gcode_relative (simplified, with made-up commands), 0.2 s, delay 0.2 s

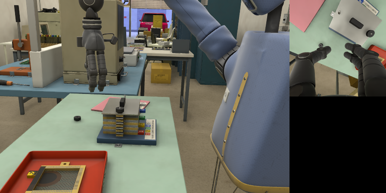R 620 -10 168, -1 1 -100, -41 91 1, 40, tips 0 -32 177, 15 31 178, -15 31 178. Base. Camera 455 829 379, -1 -96 -29, -100 0 3

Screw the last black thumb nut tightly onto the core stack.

G91 G1 X20.7 Y-17.7 Z-17.9 A0.3 B-0.1 C18.4 S40.3
